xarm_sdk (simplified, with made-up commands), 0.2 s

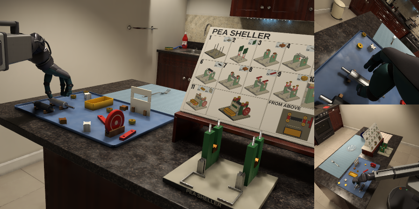R 573 533 58, -1 0 -100, 98 21 -1, 44, tips 15 18 122, 21 77 123, 4 77 123, -13 78 120, -27 79 107. Base. Camera 88 -548 381, 67 69 -29, 73 -68 7
arm.set_servo_cartesian([572.8, 533.0, 58.1, -179.5, -0.1, 102.3])
arm.set_gripper_position(401)
arm.move_thumb(15.4, 18.0, 121.6)
arm.move_index(20.6, 77.0, 122.8)
arm.move_middle(4.2, 76.9, 122.6)
arm.move_ring(-12.8, 78.0, 119.6)
arm.move_little(-27.3, 79.2, 106.8)
base.move(0.0, 0.0, 0.0)

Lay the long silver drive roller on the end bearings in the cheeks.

arm.set_servo_cartesian([573.4, 532.6, 39.7, -179.8, -0.3, 102.8])
arm.move_thumb(15.5, 17.9, 121.6)
arm.move_ring(-12.8, 77.8, 119.6)
arm.move_little(-27.2, 79.9, 106.7)
